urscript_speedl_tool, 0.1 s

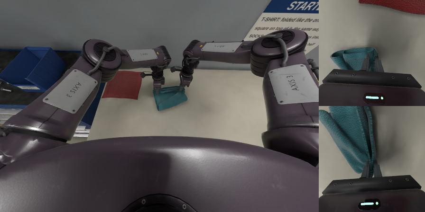R 147 605 441, -11 99 -12, -1 12 99, 9. L -16 619 429, -3 99 -13, 0 13 99, 13. Base. Head 0 63. Camera 658, 0 89 45, 100 0 0

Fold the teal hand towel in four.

speedl(in_tool([-0.003, 0.030, 0.018, -0.35, 0.00, -0.05]), a=5) # right
rq_move(242) # right
speedl(in_tool([0.000, 0.017, 0.002, -0.27, 0.01, -0.02]), a=5) # left
rq_move(237) # left
set_base([0.000, 0.000, 0.00])
set_head([0.00, 0.00])
